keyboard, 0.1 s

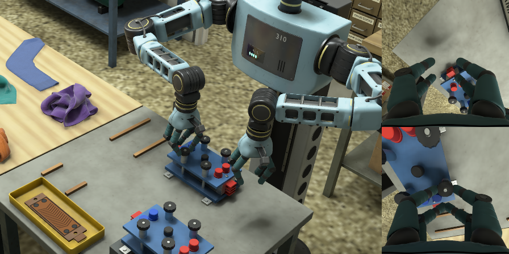R 65 1017 1326, 0 100 0, -85 0 -53, 21, tips 18 -18 129, 19 19 130, -19 5 125, -19 -5 125. L 242 980 1174, 0 100 0, -99 0 -16, 38, tips 19 27 131, 19 -27 131, -19 -27 131, -19 27 131. Base. Camera 1125, 5 58 81, 100 -9 0

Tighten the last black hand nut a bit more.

R> d4 e12 x15
